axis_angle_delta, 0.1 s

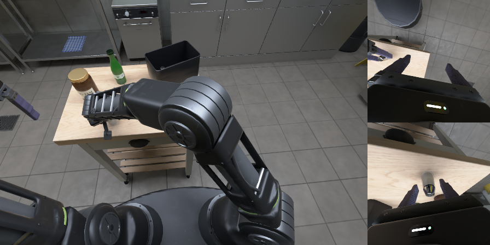R 488 267 926, 49 23 -84, -42 91 0, 66. L 406 497 1079, 0 0 -100, 0 100 0, 110. Camera 42 -4 1529, 54 -5 -84, -10 -100 0

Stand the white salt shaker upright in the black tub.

right position: 0.0 0.0 0.0; rotation: -0.73 0.68 -0.07 0.1; gripper: 2.6
left position: 0.0 0.0 0.0; rotation: 0.73 -0.68 0.02 0.1
